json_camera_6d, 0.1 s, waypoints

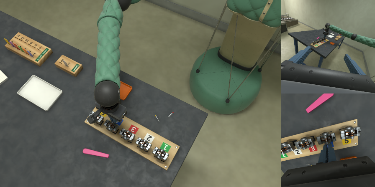R -107 102 1060, 2 48 87, -85 -45 27, 4. L 584 -9 816, -97 4 24, 7 -91 42, 110. Camera 1056, -4 -47 -88
{"right": {"position": [-0.107, 0.102, 1.060], "rotation": [-0.527, 0.749, -0.402, -0.850, -0.453, 0.270], "gripper": 0.004}, "left": {"position": [0.584, -0.009, 0.816], "rotation": [-0.235, -0.422, -0.875, 0.066, -0.906, 0.419], "gripper": 0.110}}

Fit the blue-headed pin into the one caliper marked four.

{"right": {"position": [-0.108, 0.103, 1.060], "rotation": [-0.520, 0.750, -0.409, -0.854, -0.441, 0.276], "gripper": 0.014}, "left": {"position": [0.584, -0.009, 0.816], "rotation": [-0.235, -0.424, -0.875, 0.066, -0.905, 0.420], "gripper": 0.110}}
